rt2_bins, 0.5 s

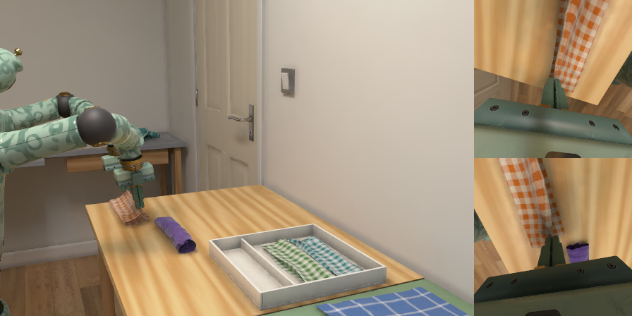R 554 -102 59, 13 6 -99, 99 1 13, 2. L 553 104 59, 13 -7 -99, -99 -2 -13, 2. Base. Camera 231 -1573 521, 40 89 -21, 91 -41 -1

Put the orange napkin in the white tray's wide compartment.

0 128 129 176 126 136 128 247 127 128 176 127 137 128 247 128 128 128
